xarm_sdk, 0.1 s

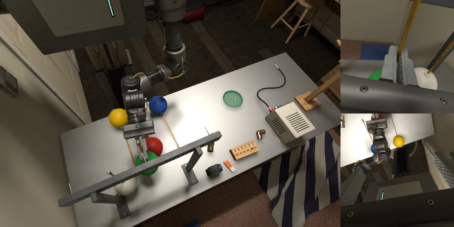R 384 -52 773, 0 0 -100, 0 -100 0, 110. L 499 54 246, 96 -8 -27, -9 -100 -1, 5. Camera 677 86 915, -42 15 -90, 29 96 2
right.set_servo_cartesian([383.9, -51.7, 772.9, -180.0, 0.0, 0.0])
right.set_gripper_position(850)
left.set_servo_cartesian([499.4, 54.1, 246.2, -177.9, -74.4, -7.0])
left.set_gripper_position(37)

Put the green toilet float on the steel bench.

right.set_servo_cartesian([383.5, -51.7, 773.1, -180.0, 0.0, 0.0])
left.set_servo_cartesian([499.3, 55.1, 248.0, -173.8, -74.4, -11.4])
left.set_gripper_position(0)
